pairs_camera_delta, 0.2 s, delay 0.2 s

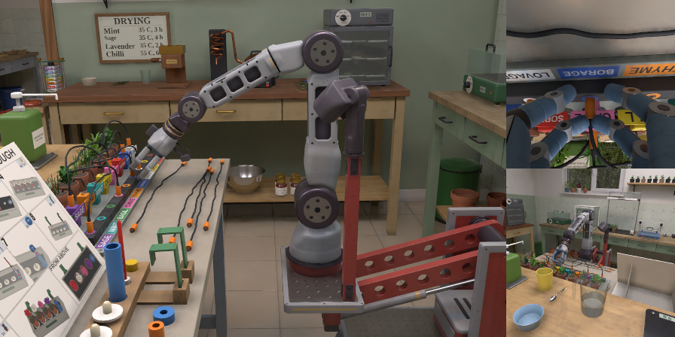R -331 5 1476, -66 70 27, -6 31 -95, 29, tips 18 -23 147, 18 23 147, -18 8 143, -18 -10 143. Base. Camera 1295, -2 -95 -30

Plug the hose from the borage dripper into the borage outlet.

position x=-2 y=-3 z=-1 rotation rx=-0.1 ry=+0.2 rz=-0.7 thumb thumb_x=+0 thumb_y=+0 thumb_z=+0 index index_x=+0 index_y=+0 index_z=+0 middle middle_x=+0 middle_y=-13 middle_z=-6 ring ring_x=+0 ring_y=+15 ring_z=-6 | base forward=+0 left=+0 turn_left=+0.0
